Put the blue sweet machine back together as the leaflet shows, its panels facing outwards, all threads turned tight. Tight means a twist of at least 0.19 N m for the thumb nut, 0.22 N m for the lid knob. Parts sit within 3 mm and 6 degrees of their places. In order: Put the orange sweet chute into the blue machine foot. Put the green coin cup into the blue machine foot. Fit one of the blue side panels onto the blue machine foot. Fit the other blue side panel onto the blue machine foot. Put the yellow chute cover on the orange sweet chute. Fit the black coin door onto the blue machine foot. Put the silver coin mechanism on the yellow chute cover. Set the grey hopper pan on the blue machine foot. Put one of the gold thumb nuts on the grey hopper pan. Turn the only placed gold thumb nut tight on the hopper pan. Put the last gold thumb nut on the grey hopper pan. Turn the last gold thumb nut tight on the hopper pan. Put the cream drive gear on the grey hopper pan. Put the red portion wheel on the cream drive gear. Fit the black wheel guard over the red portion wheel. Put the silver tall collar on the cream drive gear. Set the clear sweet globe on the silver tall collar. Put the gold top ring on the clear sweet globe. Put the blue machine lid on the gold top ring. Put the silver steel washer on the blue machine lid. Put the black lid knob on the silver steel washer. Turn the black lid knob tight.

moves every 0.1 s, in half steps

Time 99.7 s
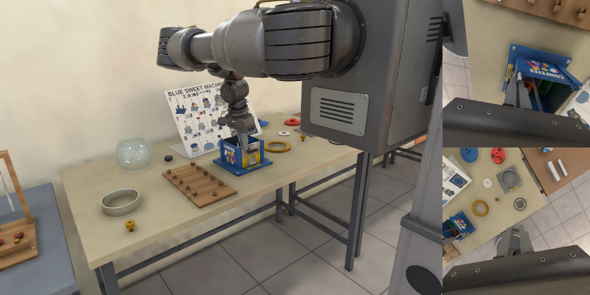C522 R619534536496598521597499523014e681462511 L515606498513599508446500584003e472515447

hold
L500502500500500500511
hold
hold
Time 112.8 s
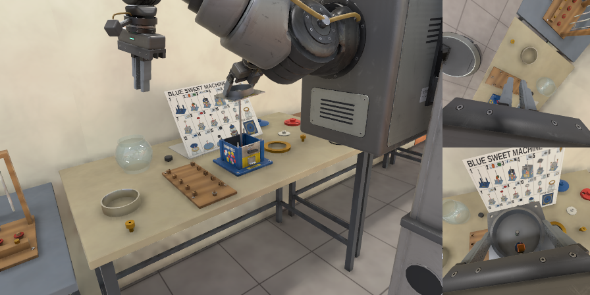C522 R512555513471574561584489553104e573467497 L451534427482598511423479561014e449459360

R495496497
R497502496
R497504496
R499510497497498505500
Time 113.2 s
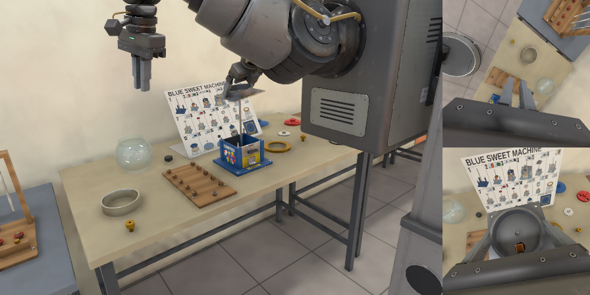C522 R512556513472573562584488553104e572468495 L451534427482598511423479561014e449459360

R499510497495500509500
R501508498
hold
hold
hold
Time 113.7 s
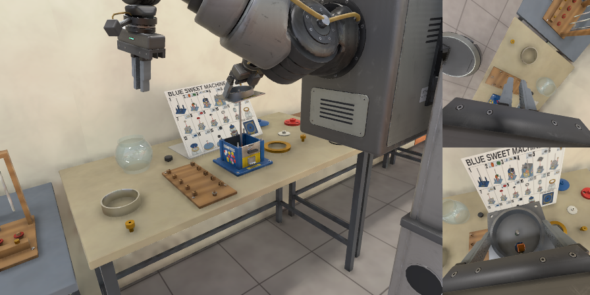C522 R512557513469574560584492553104e573468497 L451534427482598511423479561014e449459360

R498524499499498502500
R498548499498498504500
R498568499
R500570500498500504500e480548507
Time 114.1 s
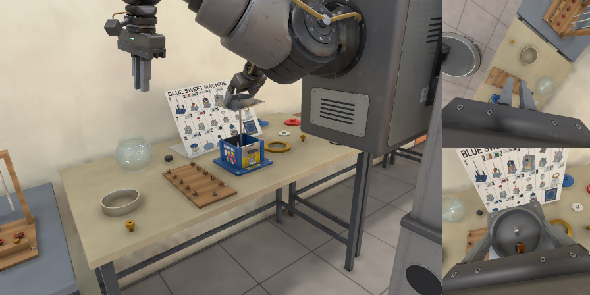C522 R512566514468574559584494554104e571474499 L451534427482598511423479561014e449459360

R501572498498500504500e481548506
R501572498497500505500e485552510
R501572498e492570523
R502572501498500504500e495578527
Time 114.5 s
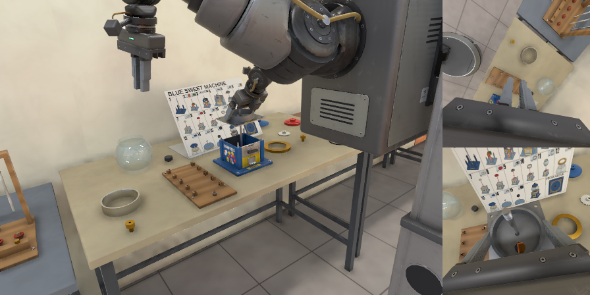C522 R512580513466574558584496554104e568485501 L451534427482598511423479561014e449459360

R502574501498500504500
R502570501498500504500e499566518
R501552498e503556515
R503534499499500502500e506542514
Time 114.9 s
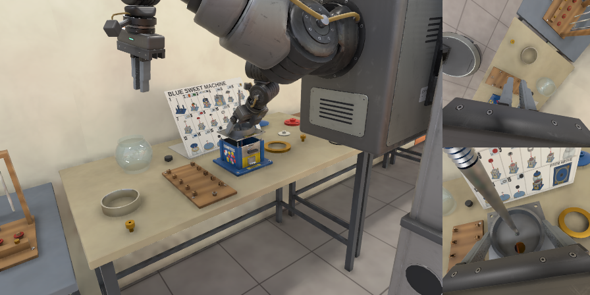C522 R512592514465574557584498554104e568499505 L450534427482598511423479561014e449459360

R503522499e504526509
R503518499
R500514500
R500514500
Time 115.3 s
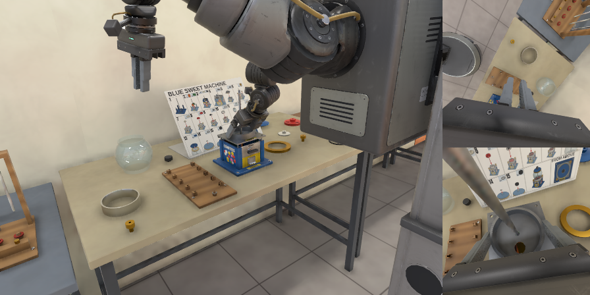C522 R512596514464574557584499554104e569503507 L450534427482598511423479561014e449459360

R501514498
R503514499
R502514501
R500516500
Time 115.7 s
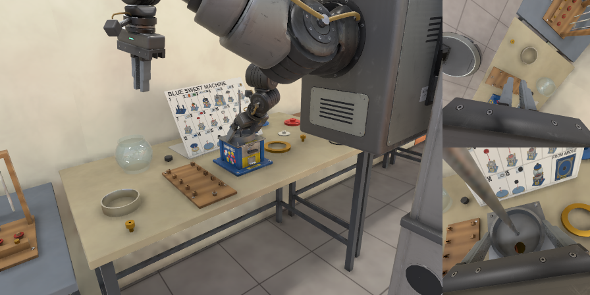C522 R512599514464574557584499554104e568505507 L451534427482598511423479561014e449459360

hold
hold
hold
R500502500500500500510
hold
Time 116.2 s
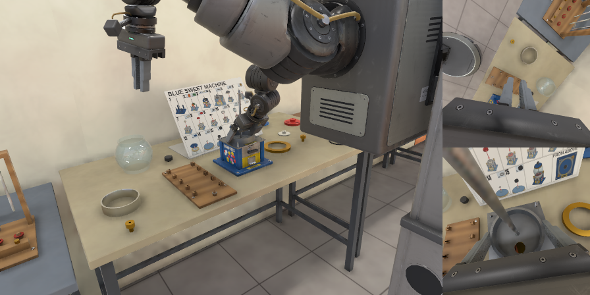C522 R512599514464574557584499554104e568506506 L451534427482598511423479561014e449459360

hold
hold
hold
hold
R509484487 L506524506498486499528
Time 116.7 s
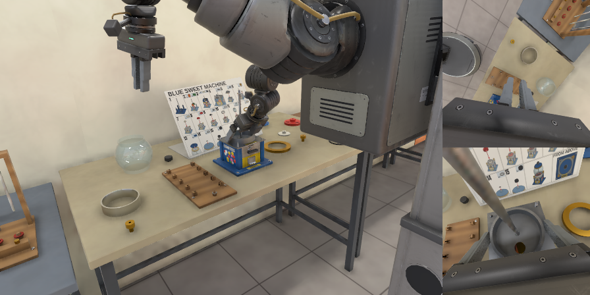C522 R512599514464574557584499554110e568506506 L451534427482598511423479560014e449459360

R518464475 L512548511497470496500
R525448466 L518578512497452494500
R529442468498500499500e496444486 L519596508498444492500
R538440475496502498500e501424485 L511610497498440492500
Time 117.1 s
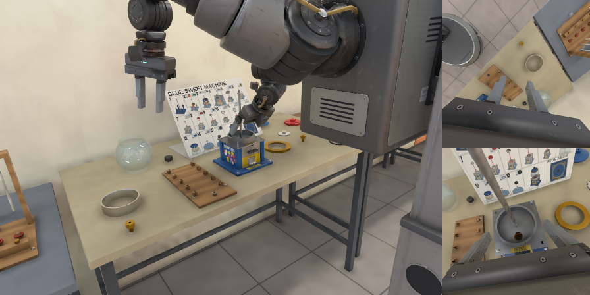C522 R517589507464574557584500554110e568499505 L454550429484599503407484533042e446462370

R549438485493502496500e515410492 L499612486500442491500
R565436501491504495500e534396500 L483610477500444491500
R578436515488506493500e557400517 L472606471500446491500
R591436529488510493500 L461602467502448492500e468586476
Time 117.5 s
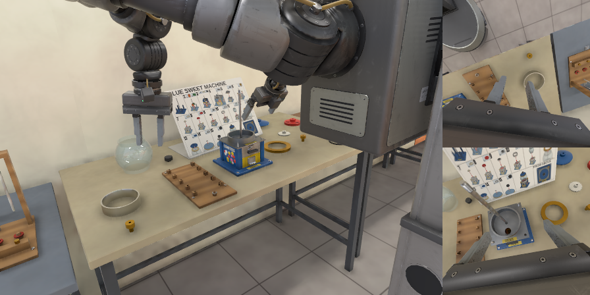C522 R530576508468579553586501551110e574480505 L450571424490599498401490495042e440475374

R596440536485512494500 L456598463502450492500e470590459
R602446539483516493500 L456596460504454493500e476594448
R602446539482518495500 L457594457504456493500e482594445
R606448539482522495500 L459594458504458493500e487588448
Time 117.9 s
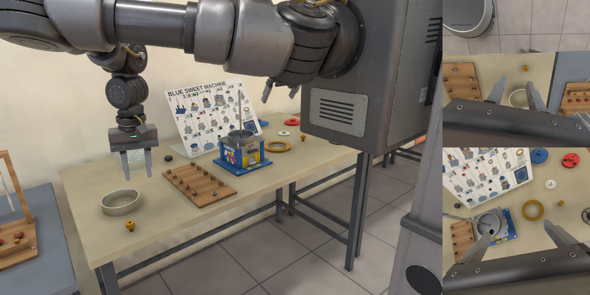C522 R550565515476585547591503542110e594467514 L441590416496600498407496464042e435493366

R607448537482522495500 L461588459504462493500e494574452
R607450537482524495500 L467570469505470496500e499556463
R608450536481526497500 L477548476504478497500e502538471
R608450536480530498500 L486526488503488499500
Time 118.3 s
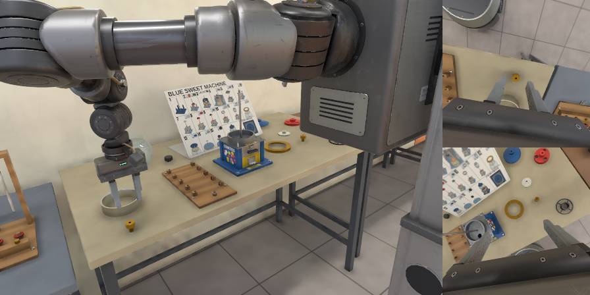C522 R571554522485590540597505526110e621458520 L435603410500600499416500447042e435505358

R608452536480530498500 L494512494
R607450537482532499500
R606454535484532500500
R609456534484534500500e632502478
